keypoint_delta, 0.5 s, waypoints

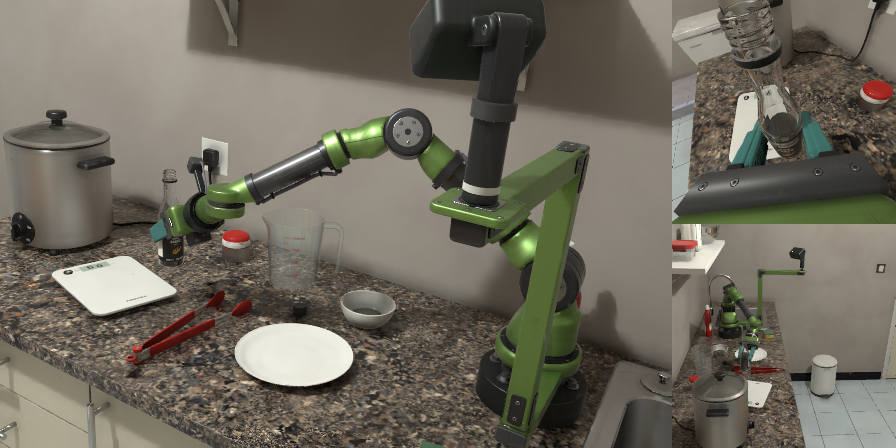R -272 477 1187, -56 53 64, 74 -2 67, 46. Camera 625, 3 35 94, 100 -8 0

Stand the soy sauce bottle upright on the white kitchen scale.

R448550517493497485470499481
